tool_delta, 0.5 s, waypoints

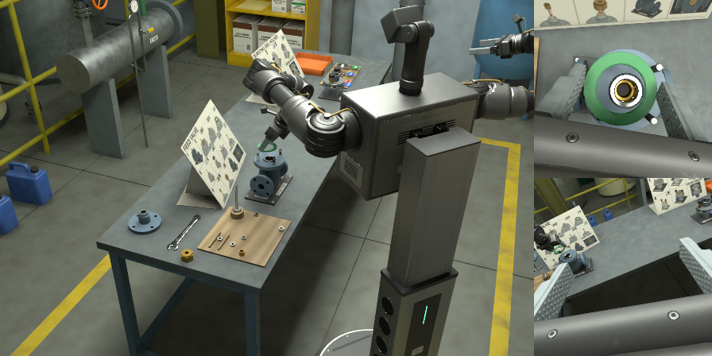R 750 725 1936, -79 29 54, 57 4 82, 110. L -6 1101 1907, -46 86 24, 47 1 88, 74. Base. Camera 2118, 0 55 83, 100 0 0

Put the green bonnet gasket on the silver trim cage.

R500499500500500500500 L492515509500501500490 B500500500
